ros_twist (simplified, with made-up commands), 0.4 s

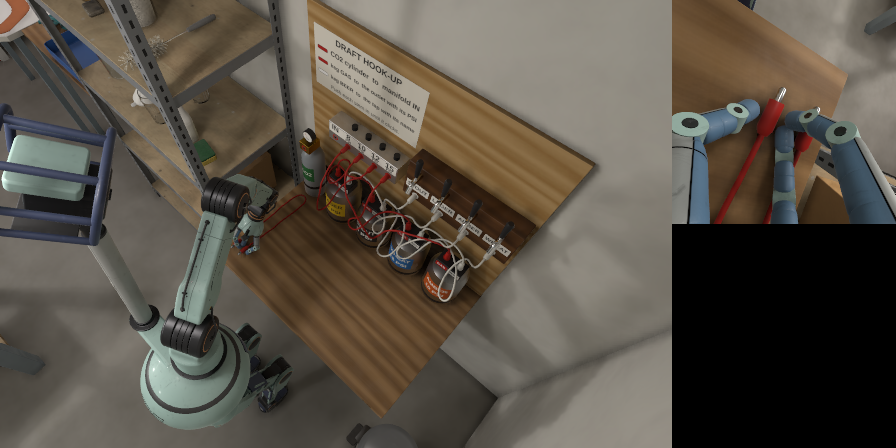R 289 235 17, -54 8 -84, 5 100 6, 19, tips 0 -34 147, 8 5 147, -8 5 146. Base. Camera 4 -505 1444, 36 33 -87, 68 -74 0

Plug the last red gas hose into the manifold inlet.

twist: {linear: {x: 0.000, y: 0.000, z: 0.000}, angular: {x: 0.00, y: 0.00, z: 0.00}}
gripper: {position: 0.000}
thumb: {thumb_x: 0.000, thumb_y: 0.013, thumb_z: -0.001}
index: {index_x: -0.014, index_y: -0.007, index_z: 0.002}
middle: {middle_x: 0.014, middle_y: -0.007, middle_z: -0.002}
cmd_vel: {linear: {x: 0.000, y: 0.000}, angular: {z: 0.000}}
